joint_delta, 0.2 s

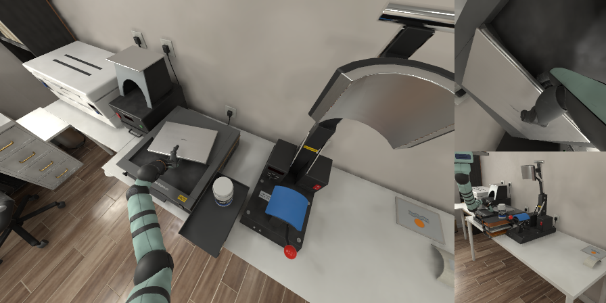R joints -58 30 67 43 -46 168, 519 467 189, 92 38 -7, -3 -10 -99, 45, tips 15 28 125, 24 89 125, 5 87 125, -14 86 121, -37 90 109. Torso joints 320. Base. Head 29 57. Camera 261 33 853, 47 26 -84, 48 -88 0

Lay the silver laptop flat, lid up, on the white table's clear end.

R502503497496502507497t500503500i500499500m500501500r500499500l500500500 B500500500
